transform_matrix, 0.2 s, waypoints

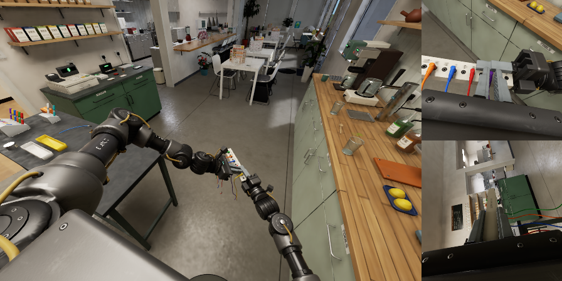R 616 81 119, 71 71 1, 0 1 -100, 19. L 582 92 152, 53 -68 -50, -78 -62 1, 10. Head 24 41. Camera 127 34 726, 69 31 -66, 41 -91 0
right matrix: 0.707 0.003 0.707 0.616 -0.707 0.005 0.707 0.081 -0.001 -1.000 0.006 0.119; gripper: 0.019
left matrix: 0.313 -0.785 0.535 0.582 -0.390 -0.620 -0.681 0.092 0.866 0.005 -0.500 0.152; gripper: 0.010
head: 0.420 0.721

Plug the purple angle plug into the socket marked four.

right matrix: 0.707 0.007 0.707 0.616 -0.707 0.010 0.707 0.081 -0.002 -1.000 0.012 0.119; gripper: 0.000
left matrix: 0.313 -0.785 0.535 0.582 -0.389 -0.620 -0.682 0.092 0.866 0.005 -0.500 0.146
